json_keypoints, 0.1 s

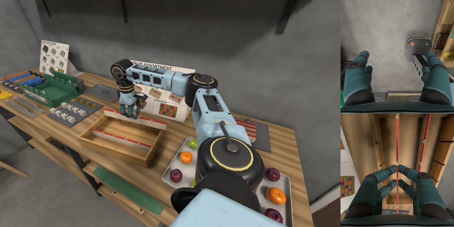R 496 -467 132, -1 0 -100, -13 99 0, 0, tips 19 -6 130, 19 7 130, -19 7 130, -19 -6 130. L 321 384 297, 0 0 -100, 0 -100 0, 112, tips 19 66 131, 19 -66 131, -19 -66 131, -19 66 131. Base. Head -62 38. Camera 93 -77 558, 37 -70 -61, -89 -46 0
{"right": {"points": [498.1, -466.9, 252.3, 497.8, -476.9, 132.3, 495.2, -457.0, 132.4], "thumb": [18.6, -5.7, 129.6], "index": [18.6, 6.9, 130.4], "middle": [-18.6, 6.9, 130.4], "ring": [-18.6, -5.7, 130.3]}, "left": {"points": [321.6, 384.1, 416.7, 321.4, 318.2, 296.8, 321.4, 449.9, 296.7], "thumb": [18.6, 66.1, 131.0], "index": [18.6, -66.1, 131.1], "middle": [-18.6, -66.1, 131.1], "ring": [-18.6, 66.1, 131.0]}, "base": [0.0, 0.0, 0.000], "head": [-1.089, 0.660]}

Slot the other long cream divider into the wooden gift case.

{"right": {"points": [526.7, -449.5, 237.6, 528.4, -459.5, 117.6, 525.7, -439.7, 117.6], "thumb": [18.6, 13.7, 117.7], "index": [18.6, -23.6, 109.1], "middle": [-18.6, -23.8, 109.0], "ring": [-18.6, 24.6, 108.5]}, "left": {"points": [321.1, 384.2, 416.7, 321.0, 318.0, 296.9, 321.0, 449.7, 296.6]}, "head": [-1.086, 0.660]}
